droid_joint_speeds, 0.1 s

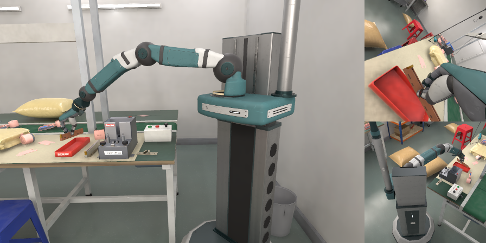R joints 56 73 51 14 -19, 497 -642 95, -10 -20 -98, 75 -65 5, 2, tips 18 39 124, 21 56 125, 5 54 125. Torso joints 667. Base. Camera 787 543 419, -64 -72 -25, -74 67 -2

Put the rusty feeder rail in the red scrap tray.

[-0.02, 0.37, -0.32, -0.05, 0.01, 1.00, -0.011, 0.002, 0.008, 0.000, 0.000, 0.000, 0.000, 0.000, 0.000, -0.001, 0.000, 0.000, 0.00]
